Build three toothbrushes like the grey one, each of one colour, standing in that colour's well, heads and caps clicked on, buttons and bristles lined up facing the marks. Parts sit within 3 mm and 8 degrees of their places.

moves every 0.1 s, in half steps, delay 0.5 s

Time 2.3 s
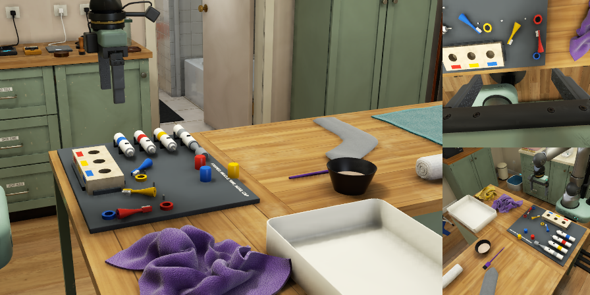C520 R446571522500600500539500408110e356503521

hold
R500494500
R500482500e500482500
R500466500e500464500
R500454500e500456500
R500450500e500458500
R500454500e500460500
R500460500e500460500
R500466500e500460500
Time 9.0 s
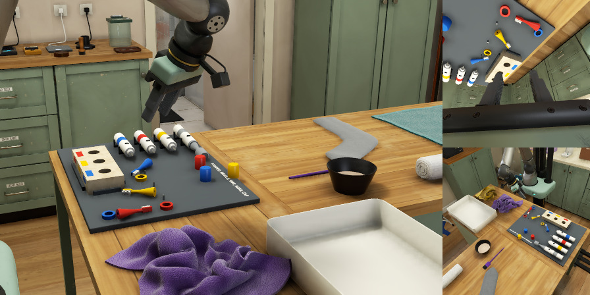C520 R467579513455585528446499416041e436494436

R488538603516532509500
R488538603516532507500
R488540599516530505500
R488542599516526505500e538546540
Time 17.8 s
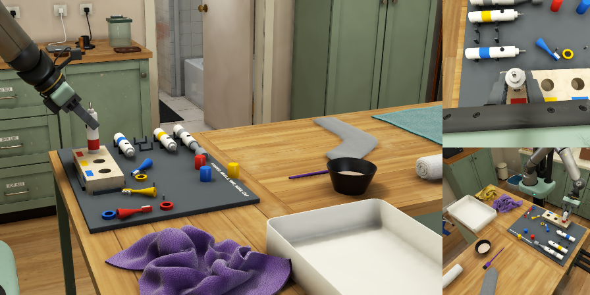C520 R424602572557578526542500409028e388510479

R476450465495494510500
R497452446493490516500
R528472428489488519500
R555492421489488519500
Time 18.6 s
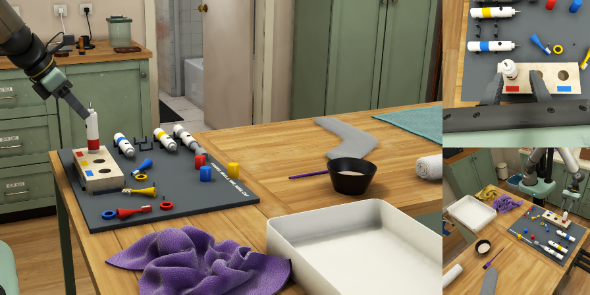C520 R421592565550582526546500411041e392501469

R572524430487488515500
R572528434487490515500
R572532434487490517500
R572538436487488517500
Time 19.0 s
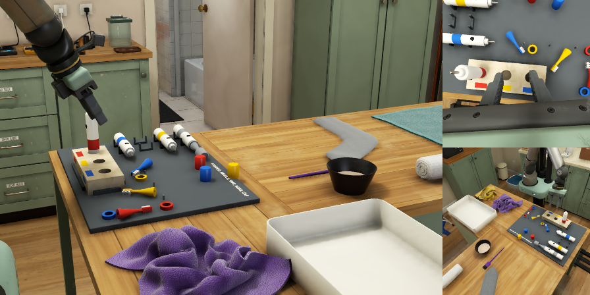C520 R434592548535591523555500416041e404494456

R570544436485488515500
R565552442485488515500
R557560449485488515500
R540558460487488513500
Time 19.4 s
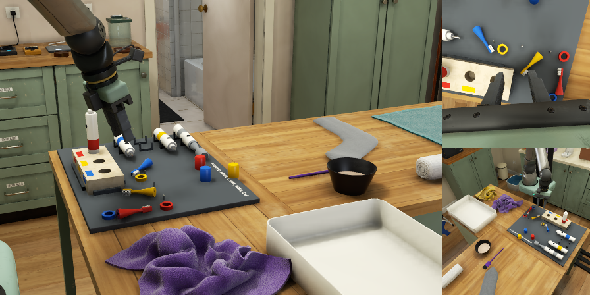C520 R450598532522596517562500421038e412492451

R521546479489492509500
R508528492494496506500
R502512498
hold
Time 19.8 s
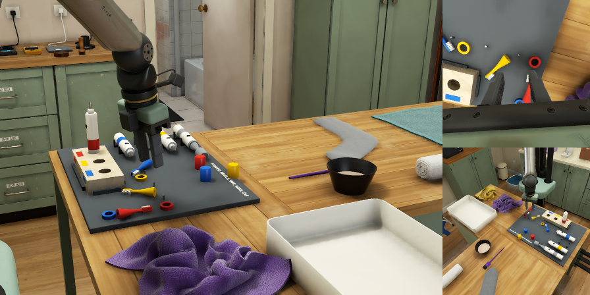C520 R466607519508599508568500427038e423495452

hold
hold
hold
R500510500
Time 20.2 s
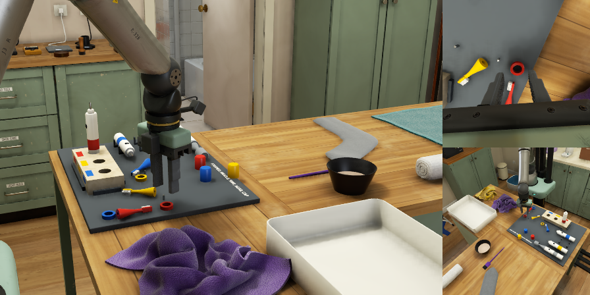C520 R472618513500600500573500431038e432499458

R498520500
R498530500
R500536500
R500532500
R500524500
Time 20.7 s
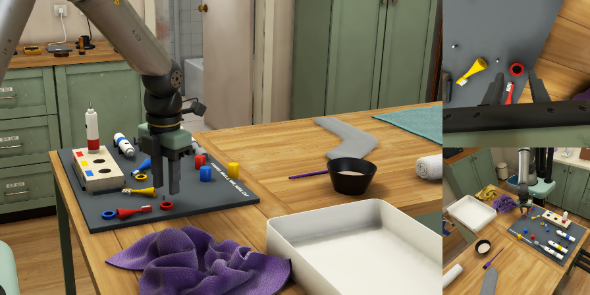C520 R472618513500600500573500432038e432500458

R500512500
hold
hold
R500500500500500500462
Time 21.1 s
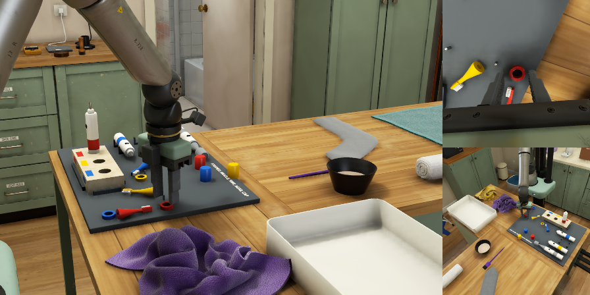C520 R472624513500600500573500431038e434502461

hold
hold
hold
hold
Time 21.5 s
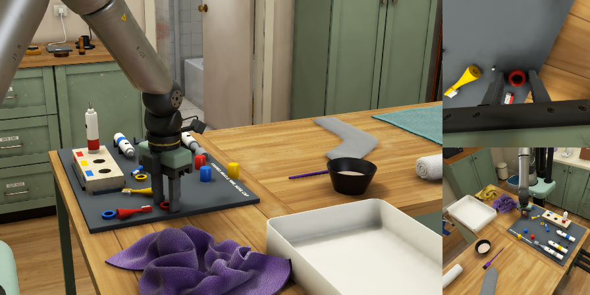C520 R472627513500600500573500432038e435503462

hold
R498484504
R491466512
R474450533
R459440552
R448436563
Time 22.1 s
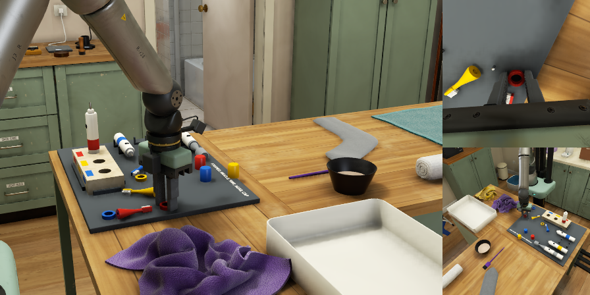C520 R472627513500600500573500432026e435503462

R444438569
R442442571
R440446573
R440448573
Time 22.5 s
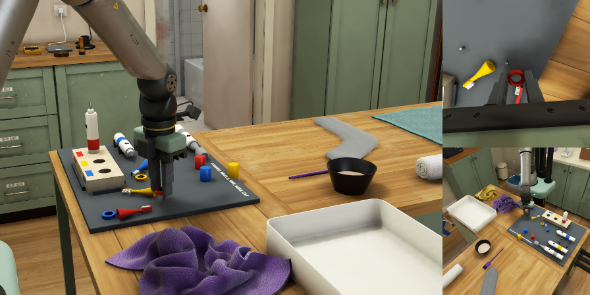C520 R468619518500600500573500432026e432501460

R440450573
R440452575
R437454577
R437456577
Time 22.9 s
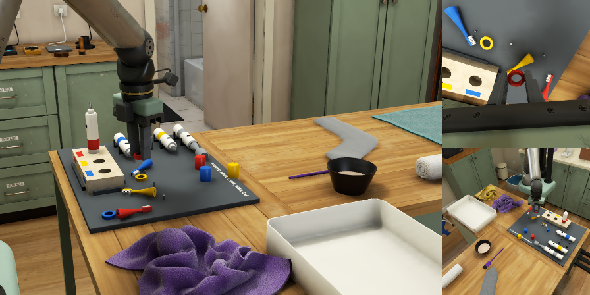C520 R455605533500600500573500431026e425499462

R437458579
R435466578
R440478573
R459498552
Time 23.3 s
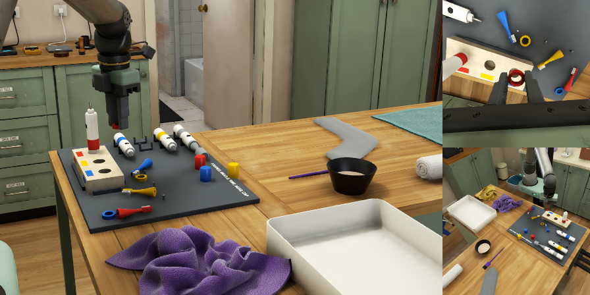C520 R442594550500600500573500432026e420501467

R478514527
R491512510500500500500
hold
hold
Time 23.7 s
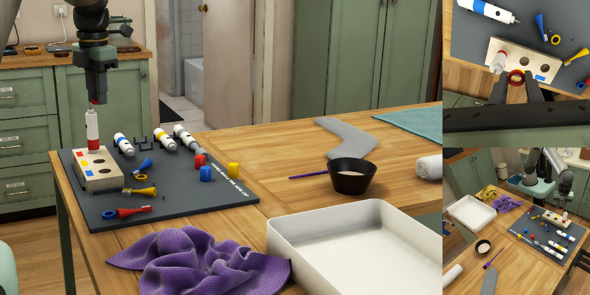C520 R426585568500600500573500431026e415510480

hold
R502516500
R504530498
R504530498
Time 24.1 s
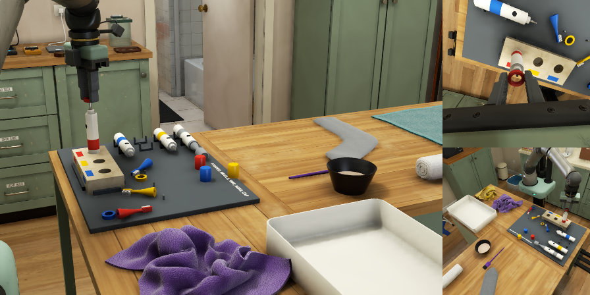C520 R422587572500600500573500432026e414513483

R500520500
R500514500
R500512500
hold
hold
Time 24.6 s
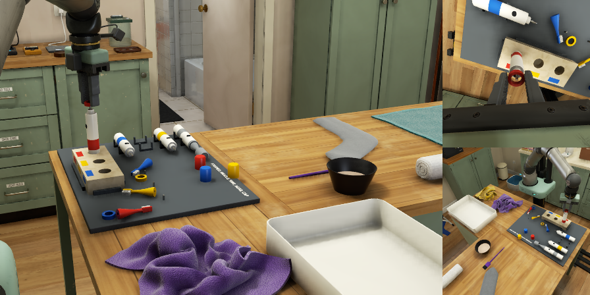C520 R423590572500600500573500432026e414513484

R500502500500500500515
hold
hold
hold
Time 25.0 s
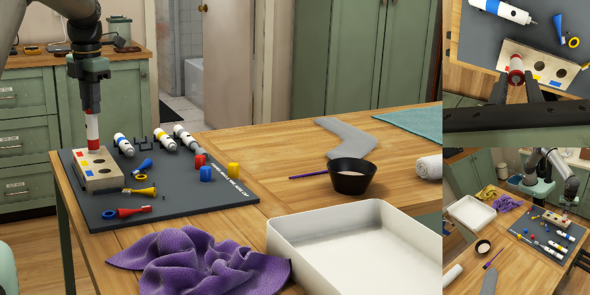C520 R423594572500600500573500432026e414514484

R500496500
R500482498
R504466492
R522458469498500502500
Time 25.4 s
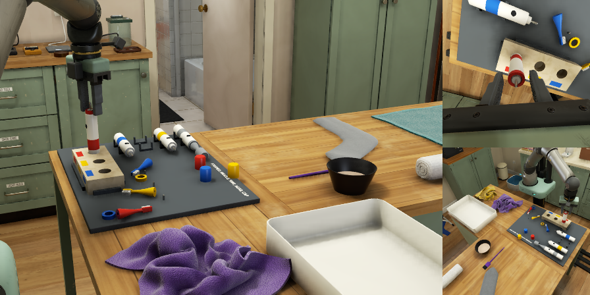C520 R423594572500600500573500432041e414514484

R542460440494502506500
R553478419487506513500
R555500409481510519500
R557516409479512523500e534488474
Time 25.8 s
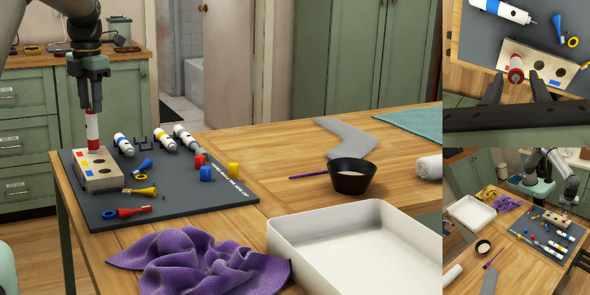C520 R423592571500600500573500432041e414513484

R555524409479512523483e533494480
R553530411481512523500
R553536411481510523500
R553540413481510523500
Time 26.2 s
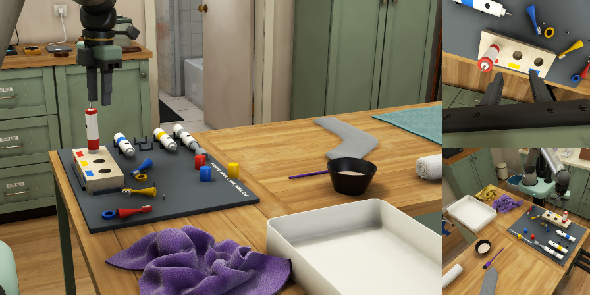C520 R433585557493600493571500429041e418507476

R551544417481512525500
R549550421481512525500
R544556424483510525500
R540564434483510525500
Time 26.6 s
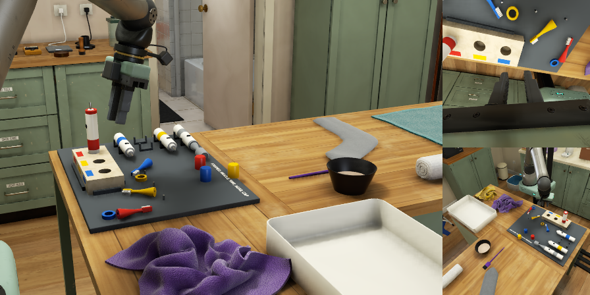C520 R445591537475595480564501423024e426505471

R533568444483512525500
R520558465487508519500
R507540484493506514500
R500520496
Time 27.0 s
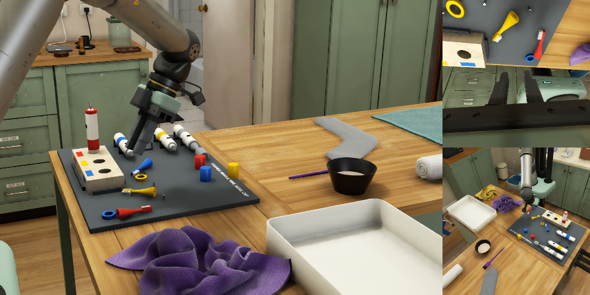C520 R456601519456584470557500418024e437509470

R500506498498500502500
hold
hold
R502508500500500498500
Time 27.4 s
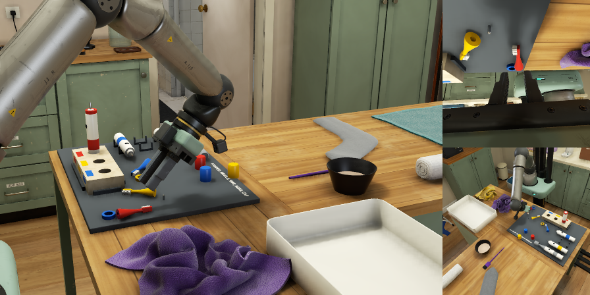C520 R462615509440572465551500414024e450519473

R502520502
R500530502
R500536500
R500530500
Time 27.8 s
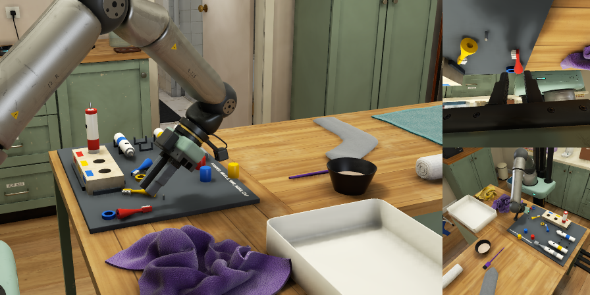C520 R462616509438570464550500414024e452521474

R500522500
R500512500
hold
hold
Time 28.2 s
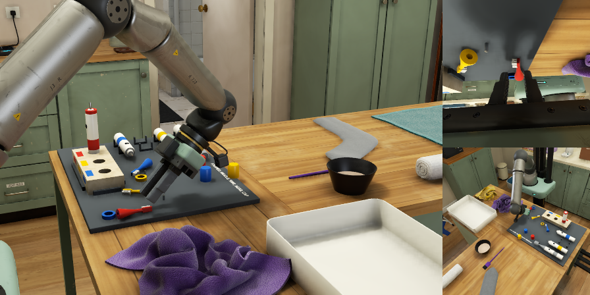C520 R462621509439571464550500414024e452523475

R500500500500500498476
hold
R500500500500500500500
hold
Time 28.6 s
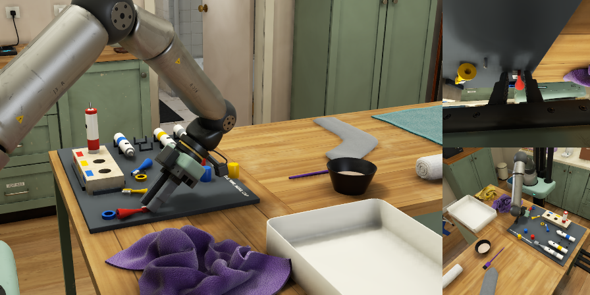C520 R462625509439571464550500414024e454526476

hold
hold
R500492502502498498500
R498480502504494496500
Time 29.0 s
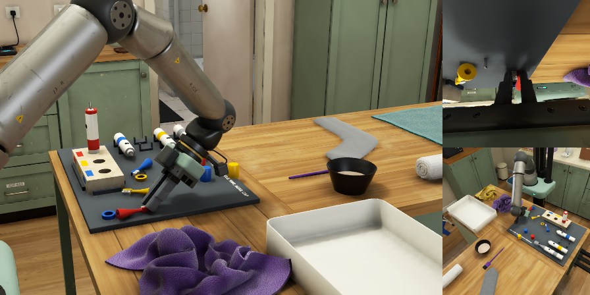C520 R462625509439571464550500414012e453525476

R498468504509486488500
R497462510511480481500
R493458516513478479500
R493458520515476479500
R489456523517476479500
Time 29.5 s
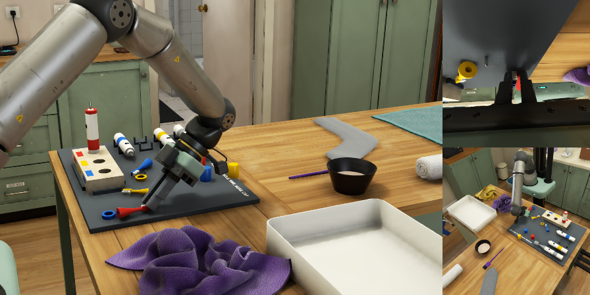C520 R462624509440572464551500414012e453525476

R486456529519476479500
R484458531521476481500
R482458535521476483500
R482456535521476483500
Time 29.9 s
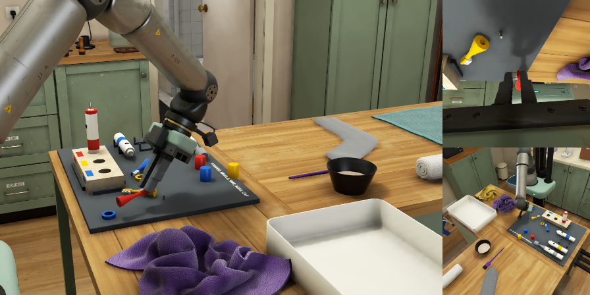C520 R461616512456583464564500423012e445516473

R480458537521476483500
R478458539523476485500
R478458541525476487500
R478458541525476487500
